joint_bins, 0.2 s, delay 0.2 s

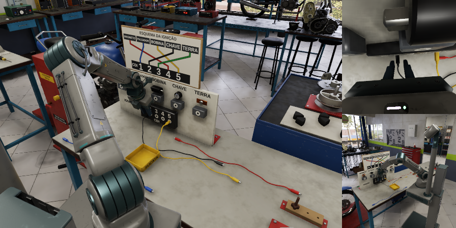R joints -60 48 -46 98 36 30 12, 618 235 100, 38 -8 -92, -20 -98 0, 24. Torso joints 591. Base. Camera -230 -280 714, 77 35 -54, 41 -91 -1

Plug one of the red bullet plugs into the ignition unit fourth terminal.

152 106 154 152 127 104 84 93 128 128 128 128
